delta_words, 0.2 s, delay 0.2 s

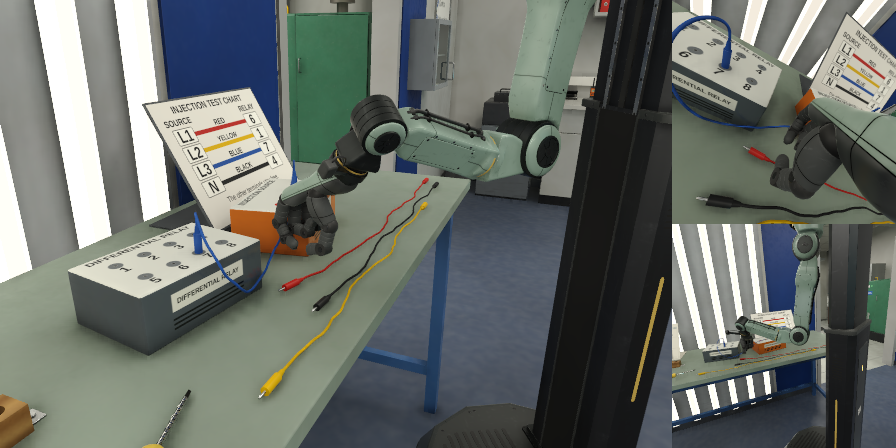R -56 345 810, -6 100 -6, -76 -1 65, 11, tips 22 35 128, 24 78 130, 8 53 90, -13 48 79. Base. Camera 400, 0 34 94, 100 0 0

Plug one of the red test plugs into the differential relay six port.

R down 16 tipnear 1 close 1t500500500i500500500m500500500r500500500 B500500500
